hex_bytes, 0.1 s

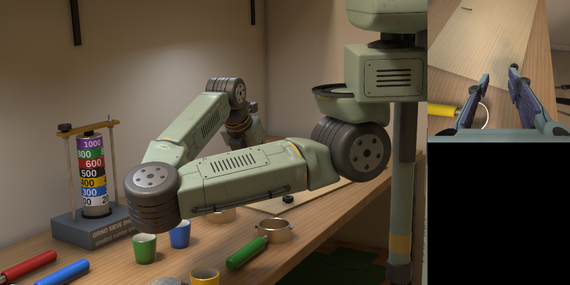R 86 389 1391, 28 81 52, 88 0 -47, 38. Base. Camera 509, -1 23 97, 100 5 0

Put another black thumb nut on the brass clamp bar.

84A8938C57F1802815AE3800800800
